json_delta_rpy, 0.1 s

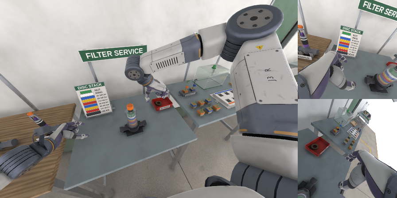R 502 -203 302, 1 0 -100, 8 -100 0, 80, tips 14 -1 124, 24 94 126, 6 94 125, -10 40 66, -22 39 60. L 514 192 193, 26 -72 -64, -94 -33 -1, 49, tips 15 -3 124, 15 -90 126, 6 -43 74, -10 -40 66, -21 -39 60. Base. Camera 129 -29 649, 71 -26 -65, -34 -94 0

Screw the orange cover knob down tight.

{"right": {"position": {"x": -0.7, "y": -1.6, "z": 0.1}, "rotation": {"roll": 0.0, "pitch": -0.2, "yaw": 0.1}}, "left": {"grip": 0.50}}
